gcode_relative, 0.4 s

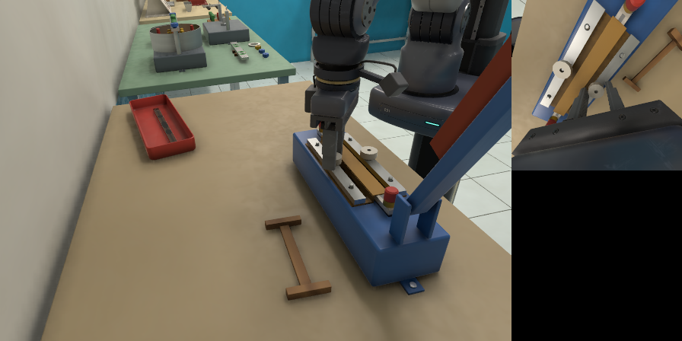R 564 90 99, 0 0 -100, 92 39 0, 34. Base. Camera 983 391 399, -54 -65 -54, -74 67 -5

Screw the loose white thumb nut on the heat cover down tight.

G91 G1 X-0.2 Y0.3 Z0.3 A-0.1 B0.1 C0.4 S0.0
